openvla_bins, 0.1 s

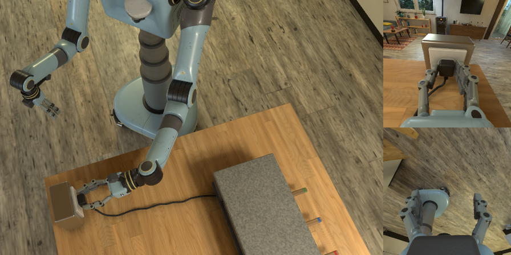R -616 -75 1622, 1 41 91, -90 -39 18, 104. L -344 230 1239, -93 38 0, -35 -85 40, 40. Camera 2192, 1 -45 -90

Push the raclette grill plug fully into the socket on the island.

128 128 128 128 128 128 255 127 128 128 128 128 128 132
